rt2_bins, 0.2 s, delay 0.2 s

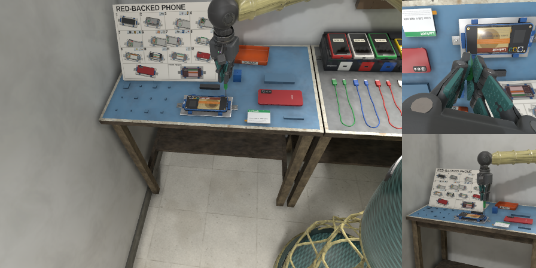R 744 -103 958, -1 -1 -100, 95 30 -1, 6. Base. Camera 271 425 1585, 46 -37 -81, -72 -69 -9

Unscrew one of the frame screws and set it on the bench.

0 128 128 128 129 129 208 255 128 128 128
